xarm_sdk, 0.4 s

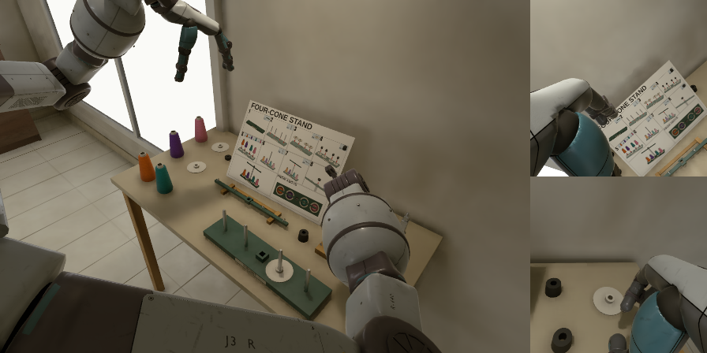R 837 -142 91, 9 19 -98, 90 -43 0, 20, tips 24 30 133, 25 86 135, 8 54 93. L 598 271 481, 0 0 -100, -100 0 0, 119, tips 21 14 152, 30 -130 154, 6 -130 154. Base. Camera 204 -492 789, 49 62 -61, 79 -61 1
right.set_servo_cartesian([837.5, -141.7, 90.7, -179.7, -12.1, 64.6])
right.set_gripper_position(143)
right.move_thumb(24.1, 30.0, 133.3)
right.move_index(25.2, 86.5, 134.9)
right.move_middle(8.4, 54.2, 92.8)
left.set_servo_cartesian([598.4, 271.4, 480.8, 179.8, 0.2, -89.9])
left.set_gripper_position(850)
left.move_thumb(21.4, 13.5, 151.9)
left.move_index(29.9, -129.6, 153.6)
left.move_middle(5.8, -130.1, 154.5)
base.move(0.0, 0.0, 0.0)

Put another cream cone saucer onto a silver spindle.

right.set_servo_cartesian([907.5, -159.0, 64.1, -180.6, -11.7, 47.6])
right.set_gripper_position(144)
right.move_thumb(24.2, 29.2, 133.4)
right.move_index(25.3, 86.3, 134.9)
right.move_middle(8.4, 54.3, 92.4)
left.set_servo_cartesian([598.6, 271.6, 480.9, 179.8, 0.0, -90.0])
base.move(0.2, -0.2, 0.0)
